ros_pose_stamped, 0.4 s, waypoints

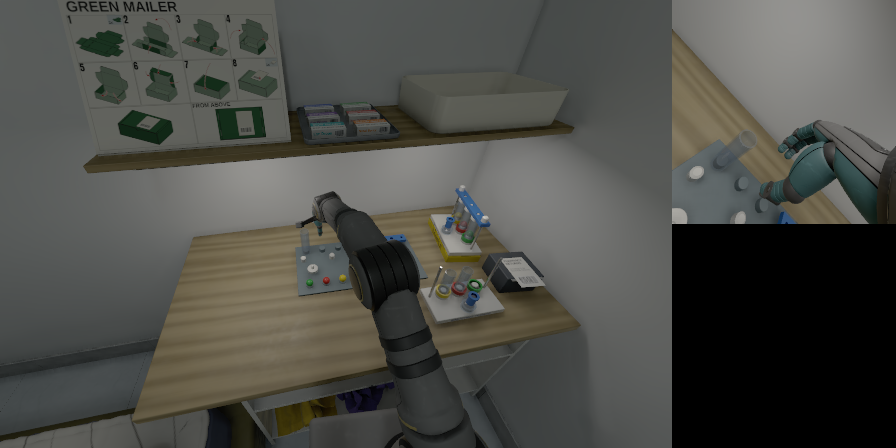R 682 140 149, 12 0 -99, 99 10 12, 43, tips 12 11 105, 18 67 105, 4 68 105. Base. Camera 25 150 710, 76 -8 -64, -10 -99 0
pose: {position: {x: 0.6822, y: 0.1402, z: 0.1494}, orientation: {x: 0.668, y: 0.742, z: 0.040, w: 0.042}}
gripper: {position: 0.0433}
thumb: {thumb_x: 0.0123, thumb_y: 0.0114, thumb_z: 0.1047}
index: {index_x: 0.0178, index_y: 0.0670, index_z: 0.1055}
middle: {middle_x: 0.0040, middle_y: 0.0676, middle_z: 0.1053}
base: {forward: 0.0000, left: 0.0000, turn_left: 0.000}

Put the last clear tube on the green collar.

pose: {position: {x: 0.7068, y: 0.1905, z: 0.1402}, orientation: {x: 0.644, y: 0.763, z: 0.047, w: 0.041}}
gripper: {position: 0.0432}
thumb: {thumb_x: 0.0124, thumb_y: 0.0113, thumb_z: 0.1047}
index: {index_x: 0.0177, index_y: 0.0667, index_z: 0.1055}
base: {forward: 0.0001, left: 0.0001, turn_left: 0.000}
